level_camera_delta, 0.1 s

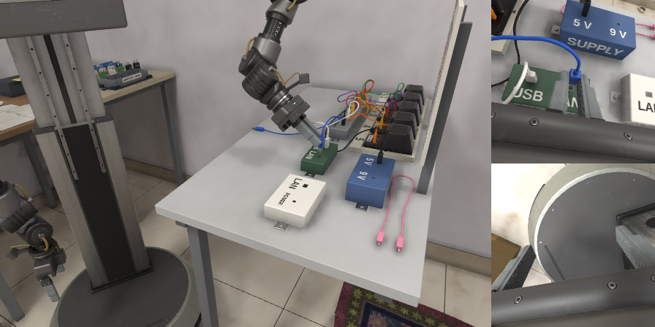R -612 786 705, 0 100 -1, -34 1 94, 110. L 168 358 757, 67 64 -37, -49 0 -87, 13. Base. Camera 1239, -2 48 87, 100 4 0

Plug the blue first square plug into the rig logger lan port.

R500500500 L499502500499500499487 B500500500
